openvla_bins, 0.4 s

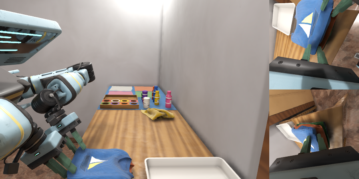R -196 240 530, 56 75 34, -83 52 21, 22. L -198 213 647, 57 82 4, -82 57 -1, 22. Base. Camera 455, 2 -98 -22

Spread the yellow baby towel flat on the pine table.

116 119 126 128 125 135 52 117 118 125 128 127 136 50 128 128 128
